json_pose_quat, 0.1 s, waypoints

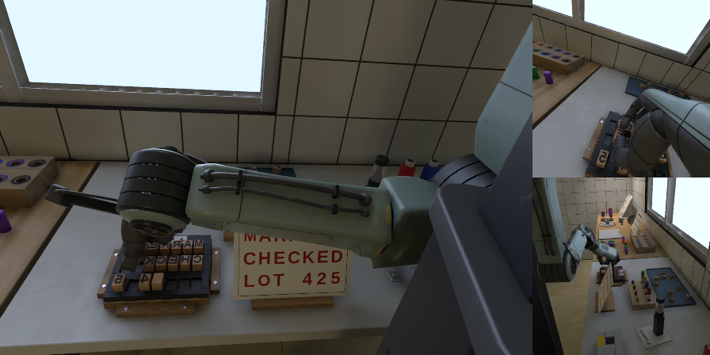R 95 463 62, -10 31 -95, 97 22 -3, 7, tips 22 38 129, 24 73 131, 8 54 76, -13 52 68. Base. Camera -239 199 470, 83 14 -54, 22 -97 8
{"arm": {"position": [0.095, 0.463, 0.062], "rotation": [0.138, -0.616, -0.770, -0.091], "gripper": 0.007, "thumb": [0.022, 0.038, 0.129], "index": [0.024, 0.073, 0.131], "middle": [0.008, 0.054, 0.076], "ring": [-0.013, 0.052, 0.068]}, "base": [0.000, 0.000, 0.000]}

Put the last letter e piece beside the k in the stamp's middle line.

{"arm": {"position": [0.096, 0.462, 0.057], "rotation": [0.121, -0.612, -0.778, -0.078], "gripper": 0.000, "thumb": [0.023, 0.046, 0.126], "index": [0.025, 0.065, 0.127], "middle": [0.008, 0.053, 0.076]}, "base": [0.000, 0.000, -0.001]}
